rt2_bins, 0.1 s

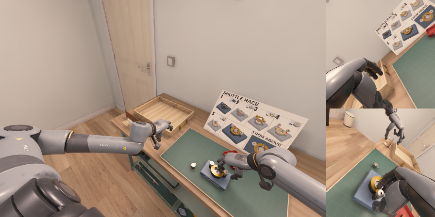R 527 -64 874, -1 -1 -100, 26 97 -2, 30, tips 17 23 124, 26 70 125, 6 70 125, -13 40 66. L 550 279 926, 34 5 -94, -92 21 -33, 69, tips 16 -4 124, 27 -89 125, 6 -89 125, -13 -40 67. Camera 126 44 1440, 71 41 -57, 50 -87 0

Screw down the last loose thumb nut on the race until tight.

0 128 128 128 128 128 154 175 128 128 128 128 128 128 128 128 128 128 128 128 128 128 128 128 128 128 71 128 128 128 128 128 128 128 128 128 128 128 128
